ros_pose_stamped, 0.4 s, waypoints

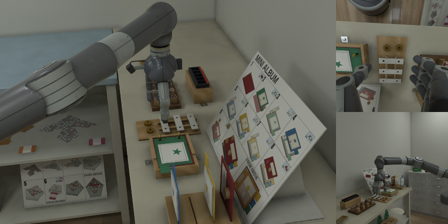R 624 406 90, -1 1 -100, -14 99 1, 107, tips 0 -66 176, 30 64 178, 0 64 178, -30 64 178. Base. Camera 662 -726 746, -1 86 -52, 100 0 -3
pose: {position: {x: 0.6243, y: 0.4060, z: 0.0901}, orientation: {x: 0.072, y: -0.997, z: -0.006, w: 0.004}}
gripper: {position: 0.1071}
thumb: {thumb_x: 0.0000, thumb_y: -0.0663, thumb_z: 0.1760}
index: {index_x: 0.0303, index_y: 0.0639, index_z: 0.1780}
middle: {middle_x: 0.0000, middle_y: 0.0641, middle_z: 0.1781}
ring: {ring_x: -0.0303, ring_y: 0.0637, ring_z: 0.1779}
base: {forward: 0.0000, left: 0.0000, turn_left: 0.000}

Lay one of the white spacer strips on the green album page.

pose: {position: {x: 0.6240, y: 0.4048, z: 0.0282}, orientation: {x: 0.074, y: -0.997, z: -0.008, w: 0.001}}
gripper: {position: 0.1063}
thumb: {thumb_x: 0.0000, thumb_y: -0.0659, thumb_z: 0.1761}
index: {index_x: 0.0303, index_y: 0.0642, index_z: 0.1780}
middle: {middle_x: 0.0000, middle_y: 0.0636, middle_z: 0.1782}
ring: {ring_x: -0.0303, ring_y: 0.0640, ring_z: 0.1779}
